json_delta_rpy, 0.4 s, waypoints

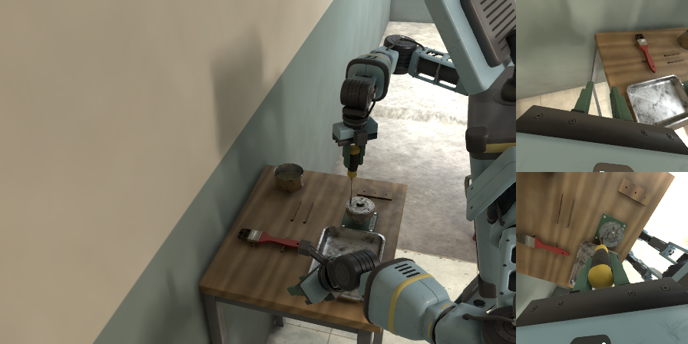R 401 -65 234, 0 0 -100, -81 -59 0, 29. L 438 367 179, 64 -30 -71, -42 -91 1, 31. Base. Camera 209 1133 1053, 30 -76 -57, -94 -33 -7

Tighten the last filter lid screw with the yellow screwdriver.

{"right": {"position": {"x": -2.8, "y": -4.0, "z": 1.6}, "rotation": {"roll": -0.4, "pitch": 0.0, "yaw": 51.8}, "grip": 0.01}, "left": {"position": {"x": -0.4, "y": 0.0, "z": -0.1}}}
